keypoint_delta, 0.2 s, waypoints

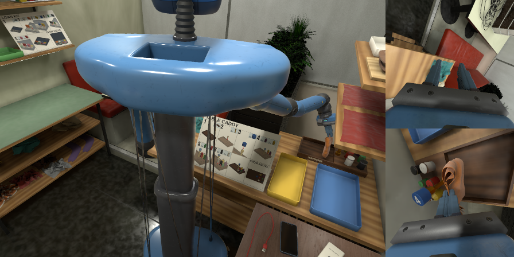R 824 763 1090, 40 88 -25, -75 47 46, 3. L -197 673 1303, 12 79 61, 15 -62 77, 40. Base. Camera 915, 1 56 83, 100 -2 0

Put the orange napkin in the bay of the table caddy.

R504511498506495497513492492 L500500500 B500500500
